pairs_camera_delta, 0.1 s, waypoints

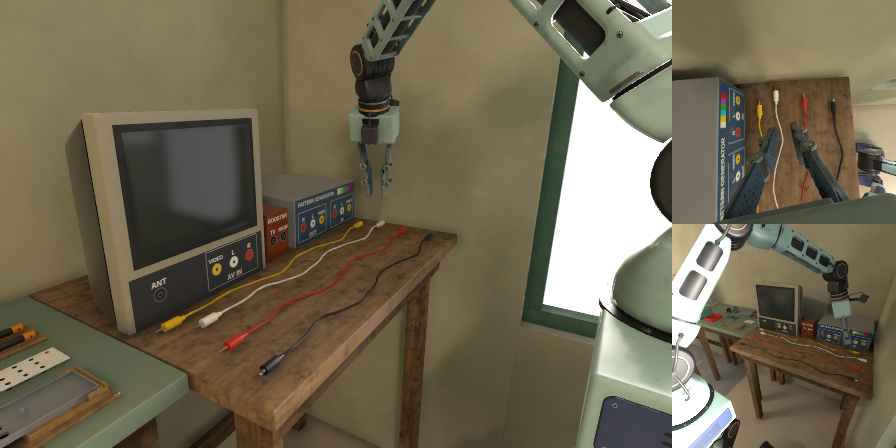R 94 -85 954, 9 82 57, 95 11 -30, 24. Camera 318, 0 -96 -29

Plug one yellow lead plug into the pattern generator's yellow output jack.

position x=-30 y=+10 z=+34 rotation rx=+2.5 ry=+7.2 rz=+1.9
